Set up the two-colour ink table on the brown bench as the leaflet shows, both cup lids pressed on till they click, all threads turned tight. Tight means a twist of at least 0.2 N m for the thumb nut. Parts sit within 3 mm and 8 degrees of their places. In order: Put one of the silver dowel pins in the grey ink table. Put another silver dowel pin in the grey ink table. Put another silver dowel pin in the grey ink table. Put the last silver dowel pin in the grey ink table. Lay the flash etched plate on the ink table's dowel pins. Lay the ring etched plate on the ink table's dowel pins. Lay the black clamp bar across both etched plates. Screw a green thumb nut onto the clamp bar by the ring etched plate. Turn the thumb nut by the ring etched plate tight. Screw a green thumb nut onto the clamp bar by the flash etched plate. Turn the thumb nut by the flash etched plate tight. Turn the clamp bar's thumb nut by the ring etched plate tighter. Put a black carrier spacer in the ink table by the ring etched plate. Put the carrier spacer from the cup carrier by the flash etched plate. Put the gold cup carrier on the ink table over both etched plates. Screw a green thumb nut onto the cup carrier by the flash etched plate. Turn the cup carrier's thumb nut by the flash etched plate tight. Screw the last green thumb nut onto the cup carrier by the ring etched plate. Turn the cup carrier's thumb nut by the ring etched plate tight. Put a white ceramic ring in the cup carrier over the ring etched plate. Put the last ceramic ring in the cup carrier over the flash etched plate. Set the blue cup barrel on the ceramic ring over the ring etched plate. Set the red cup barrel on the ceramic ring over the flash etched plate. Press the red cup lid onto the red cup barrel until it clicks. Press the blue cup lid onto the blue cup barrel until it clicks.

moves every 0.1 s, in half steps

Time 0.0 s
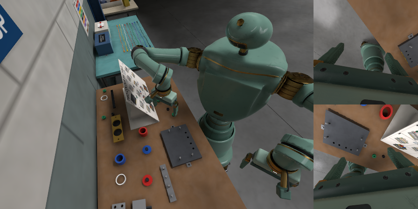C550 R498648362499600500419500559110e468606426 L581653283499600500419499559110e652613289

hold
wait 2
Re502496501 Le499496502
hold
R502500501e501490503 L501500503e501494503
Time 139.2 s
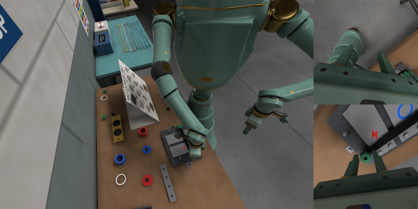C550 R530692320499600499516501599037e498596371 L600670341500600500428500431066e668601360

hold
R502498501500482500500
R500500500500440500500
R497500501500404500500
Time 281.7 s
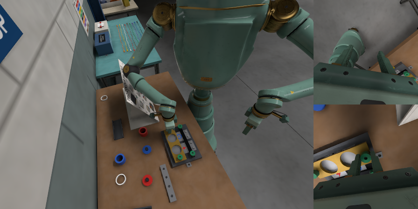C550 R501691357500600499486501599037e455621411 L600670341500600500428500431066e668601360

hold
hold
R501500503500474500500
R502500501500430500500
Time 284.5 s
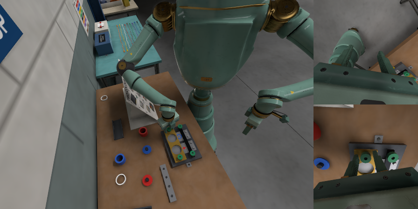C550 R501692357500600499580501560037e452609402 L600670341500600500428500431066e668601360

R500498500498416499500
R500500500500460500500
hold
hold
hold
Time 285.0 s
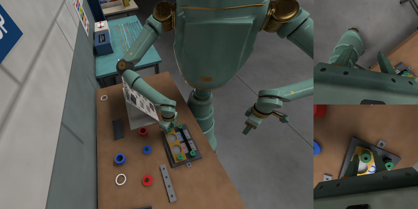C550 R501692356500600499560501580037e452608402 L600670341500600500428500431066e668601360

R500498500500500500463
hold
hold
R500500500
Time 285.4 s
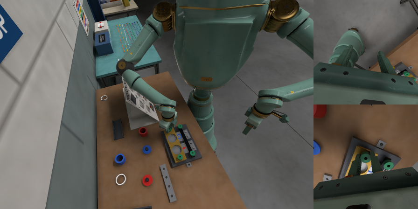C550 R501691357500600499560501580024e452608402 L600670341500600500428500431066e668601360

R500500500500526500500
R500500500500570500500
R500500500500600500500
R500500500500610500500
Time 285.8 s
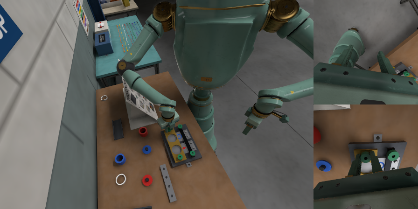C550 R501691357500600499593500536024e452609403 L600670341500600500428500431066e668601360

R500500500500612500500
R500500500500610500500
R500500500500612500500
R500500500500612500500
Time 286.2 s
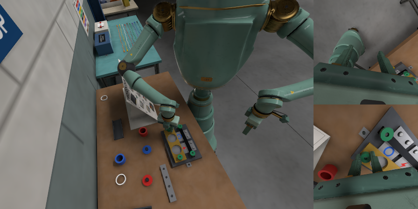C550 R501692357500600499593500463024e452611404 L600670341500600500428500431066e668601360

R500500500500610500500
R500500500500610500500
R500500500500610500500
R500500500500610500500
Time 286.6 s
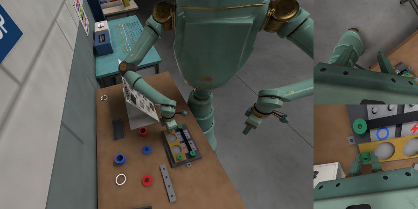C550 R501692357500600499524499403024e453613405 L600670341500600500428500431066e668601360

R500500500500610500500
R500500500500610500500
R500500500500612500500
R500500500500610500500
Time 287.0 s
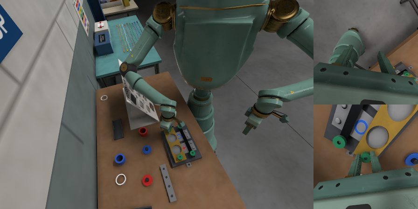C550 R501692357500600499453499412024e453615406 L600670341500600500428500431066e668601360

R500500500500612500500
R500500500500612500500
R500500500500610500500
R500500500500610500500
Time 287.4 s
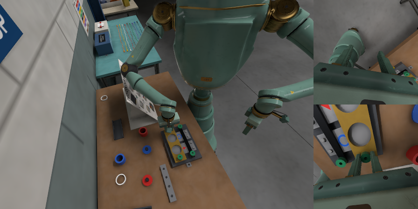C550 R501692357500600499401500487024e454617408 L600670341500600500428500431066e668601360

R500500500500610500500
R500500500500612500500
R500500500500610500500
R500500500500610500500
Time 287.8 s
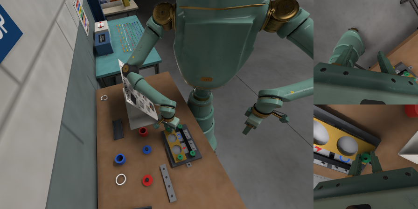C550 R501692357500600499424500565024e455619410 L600670341500600500428500431066e668601360

R500500500500612500500
R502500501500612500500
R502500501500584500500
R502500501500540500500
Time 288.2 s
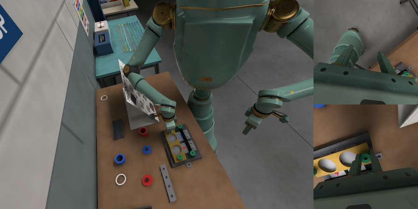C550 R501692357500600499484501599024e456621411 L600670341500600500428500431066e668601360

hold
hold
R500500500500500500513
hold
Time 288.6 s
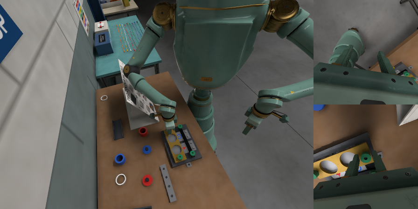C550 R501692357500600499486501599037e456621411 L600670341500600500428500431066e668601360

hold
hold
R501498503500492500500
R501498503500452500500
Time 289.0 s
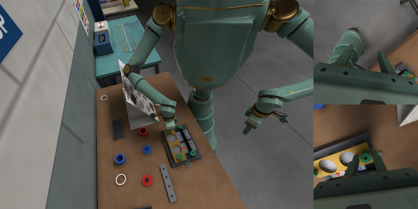C550 R501692357500600499479501598037e456621411 L600670341500600500428500431066e668601360

R500500500500410500500
R500500500500392500500
R498498499498390499500
R500500500498390499500
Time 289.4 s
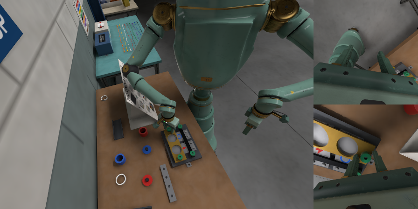C550 R501692357500600499415501552037e455619410 L600670341500600500428500431066e668601360

R500500500499390502500
R500498500499388502500
R500498500500388500500
R499500502502390501500
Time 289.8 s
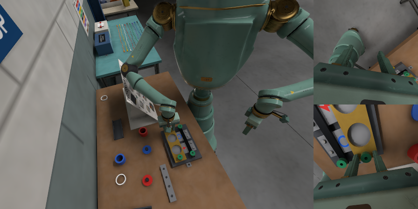C550 R501692357500600498402500481037e454617409 L600670341500600500428500431066e668601360

R499500502500390500500
R499500502500390500500
R500498500500388500500
R500498500500390500500
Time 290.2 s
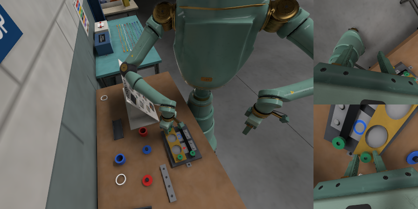C550 R501692357500600499449499414037e453615407 L600670341500600500428500431066e668601360

R500500500500390500500e495486488
R500500500500390500500
R500498500500388500500
R500498500500388500500
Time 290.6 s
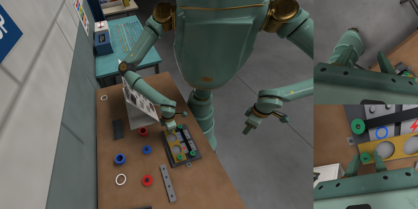C550 R501692356500600499540499409037e453613405 L600670341500600500428500431066e668601360

R501500503500388500500
R502500501498390499500
R500498500498390499500
R499498502500390500500
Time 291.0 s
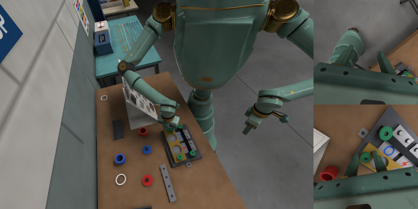C550 R501692357500600499595499469037e452611404 L600670341500600500428500431066e668601360

R500500500500388500500
R500500500500388500500
R500498500500390500500
R502500501500390500500
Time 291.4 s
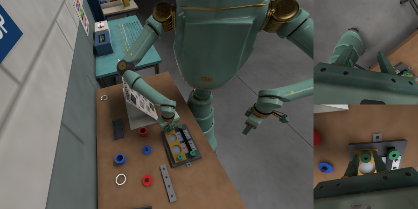C550 R501692357500600499591500542037e452610402 L600670341500600500428500431066e668601360

R500500500498396499500
R500498500498436499500
R499498502500480500500
hold
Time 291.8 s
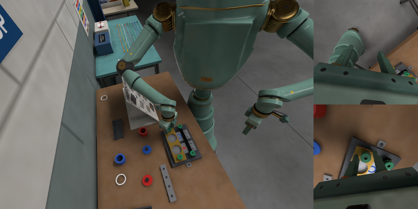C550 R501692357500600499560501580037e452609402 L600670341500600500428500431066e668601360

R500500500500500500500
hold
hold
R501500503500500500463
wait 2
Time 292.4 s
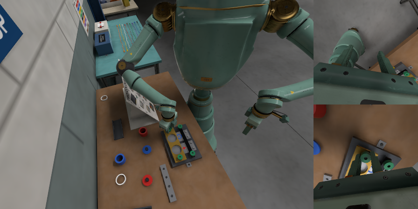C550 R501692357500600499560501580024e452609402 L600670341500600500428500431066e668601360

hold
R500500500500508500500
R500500500500542500500
R500500500500578500500
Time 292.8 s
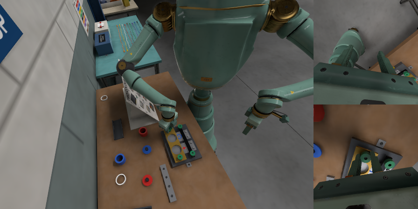C550 R501692357500600499570501572024e452609402 L600670341500600500428500431066e668601360

R500500500500594500500
R500500500500596500500
R500500500500598500500
R500500500500596500500
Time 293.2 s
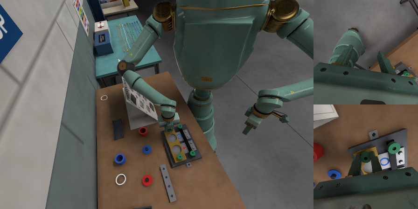C550 R501692357500600499600500507024e452611403 L600670341500600500428500431066e668601360

R500500500501598498500
R500500500501598498500
R500500500500596500500
R500500500500596500500
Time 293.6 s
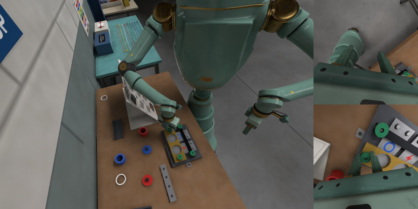C550 R501692357500600499578500438024e452612404 L601670341500600500428500431066e668601360

R500500500500596500500
R500500500500592500500
R500500500500578500500
R500500500500564500500
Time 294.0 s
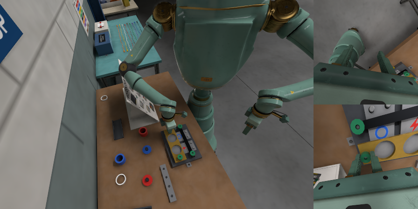C550 R501692357500600499522499402024e453614405 L600670341500600500428500431066e668601360

R500500500500556500500
R500500500500554500500
R500500500500554500500
R500500500500552500500
